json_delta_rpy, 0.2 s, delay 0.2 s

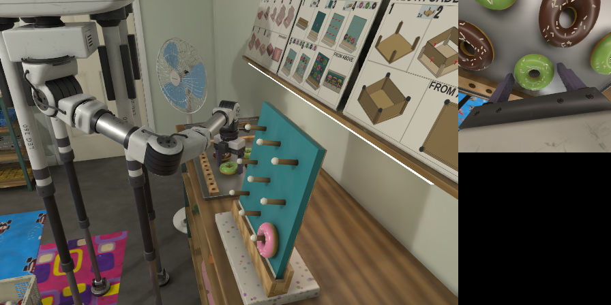R 141 502 824, 0 0 -100, 74 68 -1, 87. Base. Camera 1241 321 1430, -89 15 -44, 17 98 -2

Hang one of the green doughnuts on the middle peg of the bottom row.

{"arm": {"position": {"x": 0.3, "y": 0.4, "z": -0.2}, "rotation": {"roll": -0.1, "pitch": 0.0, "yaw": 0.0}, "grip": 0.74}}
